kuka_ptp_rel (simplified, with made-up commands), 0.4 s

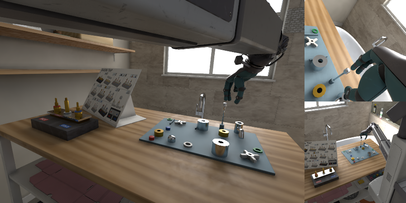R joints 15 91 274 32 -71 -60, 852 -113 157, 0 1 -100, 77 64 0, 39, tips 15 21 122, 24 74 123, 6 75 123, -8 32 78, -18 32 70. Torso joints 705. Base. Camera 172 -153 273, 83 52 -22, 54 -84 3

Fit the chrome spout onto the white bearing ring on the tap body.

PTP_REL {A1 1.98, A2 -4.63, A3 31.6, A4 1.51, A5 2.81, A6 -3.93}
